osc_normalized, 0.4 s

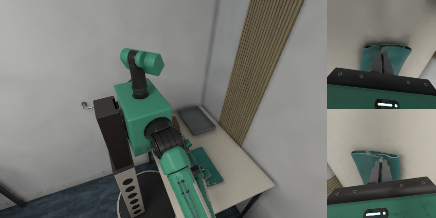R 354 -267 39, 49 -4 -87, -87 6 -49, 5. L 378 -1 41, 50 -3 -87, 87 -5 50, 4. Base. Camera -105 -644 1080, 31 72 -62, 91 -41 -2

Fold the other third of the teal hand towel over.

[-0.027, -0.006, -0.014, -0.005, -0.040, 0.001, 0.88, -0.028, 0.005, -0.018, -0.010, -0.022, 0.000, 0.98, 0.000, 0.000, 0.000]
